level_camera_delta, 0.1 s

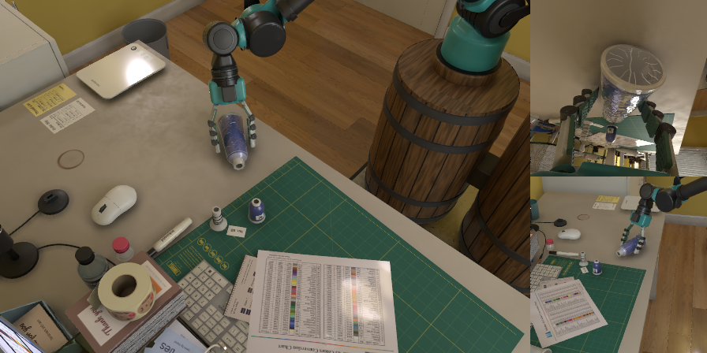R -79 805 748, 10 88 -47, 98 0 21, 74. Camera 834, 0 78 62, 100 0 0

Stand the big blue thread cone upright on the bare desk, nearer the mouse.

R500500500518500504500
